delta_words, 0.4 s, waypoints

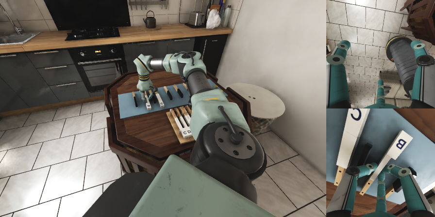R -107 520 643, 0 100 0, -95 0 -30, 8, tips 0 -17 146, 6 7 144, -8 7 144. L -490 215 81, 0 100 0, 56 0 83, 142, tips 0 82 147, 71 -41 147, -71 -41 147. Base. Head -56 43. Camera 1295, 0 68 73, 100 0 0

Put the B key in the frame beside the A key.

R right 26 up 60 near 13 tipaway 0 close 8t500511495i496492497m504493497 L right 0 B500500500
